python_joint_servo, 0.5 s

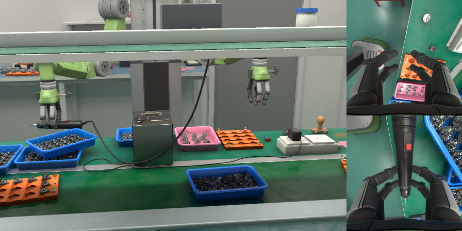R joints 33 2 44 61 129 136 101, 464 -445 76, 0 -1 -100, 100 -8 0, 23, tips 18 -18 146, 18 21 146, -18 20 146, -18 -18 146. L joints 32 -14 71 57 120 149 -82, 434 413 139, 0 0 -100, 98 18 0, 27, tips 18 22 147, 18 -21 147, -18 -21 147, -18 21 147. Torso joints 695. Base. Camera 1971 -68 525, -96 7 -27, 8 100 -1
right.servo_j([0.572, 0.031, 0.776, 1.063, 2.248, 2.372, 1.754])
right.gripper.move(0.023)
right.move_thumb(0.018, -0.018, 0.146)
right.move_index(0.018, 0.021, 0.146)
right.move_middle(-0.018, 0.020, 0.146)
right.move_ring(-0.018, -0.018, 0.146)
left.servo_j([0.554, -0.251, 1.233, 0.992, 2.087, 2.595, -1.435])
left.gripper.move(0.027)
left.move_thumb(0.018, 0.022, 0.147)
left.move_index(0.018, -0.021, 0.147)
left.move_middle(-0.018, -0.021, 0.147)
left.move_ring(-0.018, 0.021, 0.147)
torso.move(0.695)
base.move(0.000, 0.000, 0.000)

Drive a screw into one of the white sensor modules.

right.servo_j([0.504, -0.038, 0.909, 1.067, 2.122, 2.412, 1.502])
right.gripper.move(0.009)
right.move_thumb(0.018, 0.016, 0.127)
right.move_index(0.018, -0.026, 0.116)
right.move_middle(-0.018, -0.026, 0.115)
right.move_ring(-0.018, 0.026, 0.116)
left.servo_j([0.555, -0.252, 1.232, 0.993, 2.089, 2.594, -1.435])
left.move_index(0.018, -0.022, 0.147)
left.move_middle(-0.018, -0.022, 0.147)
left.move_ring(-0.018, 0.022, 0.147)
